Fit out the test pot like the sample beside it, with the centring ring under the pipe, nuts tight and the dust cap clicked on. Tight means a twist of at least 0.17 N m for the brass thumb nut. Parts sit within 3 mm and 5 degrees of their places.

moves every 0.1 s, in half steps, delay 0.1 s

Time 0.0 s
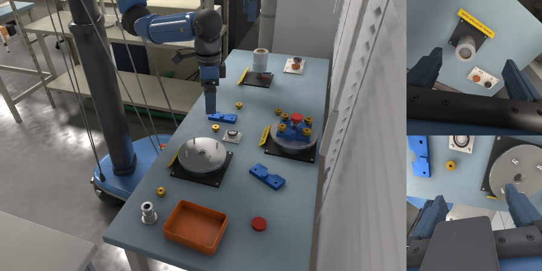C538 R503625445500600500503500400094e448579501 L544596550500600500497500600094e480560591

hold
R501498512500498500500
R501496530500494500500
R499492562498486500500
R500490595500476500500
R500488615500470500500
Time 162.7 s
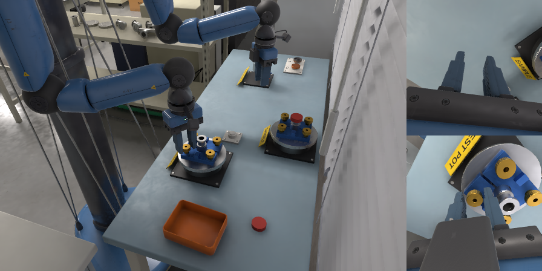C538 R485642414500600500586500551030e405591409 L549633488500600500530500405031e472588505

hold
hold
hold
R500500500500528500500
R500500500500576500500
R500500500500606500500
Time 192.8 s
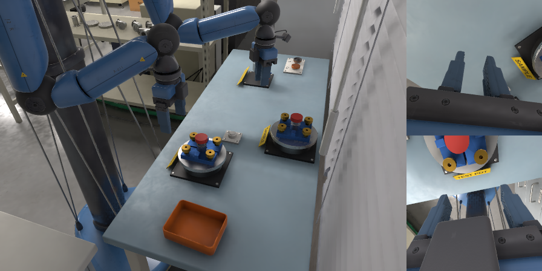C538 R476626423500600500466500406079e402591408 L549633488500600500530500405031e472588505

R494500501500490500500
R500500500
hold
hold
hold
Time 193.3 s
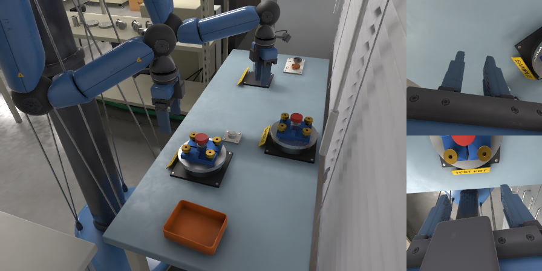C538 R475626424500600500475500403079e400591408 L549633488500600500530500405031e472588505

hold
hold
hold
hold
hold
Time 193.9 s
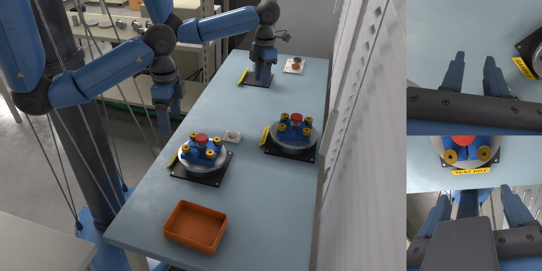C538 R475626424500600500475500403079e400591408 L549633488500600500530500405031e472588505

done
